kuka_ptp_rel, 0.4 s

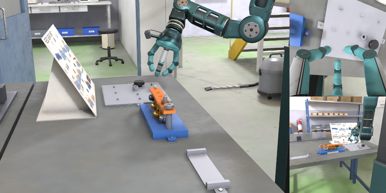R joints 49 7 105 44 -101 79, 407 -238 108, 29 -21 -93, -54 -84 2, 37, tips 0 -27 152, 23 13 152, -23 13 152. Torso joints 839. Camera 1050 1047 429, -40 -87 -28, -91 42 -2

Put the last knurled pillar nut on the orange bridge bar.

PTP_REL {A1 7.83, A2 8.01, A3 -14.27, A4 -2.25, A5 -2.74, A6 -4.71}
GRIP(36.7)
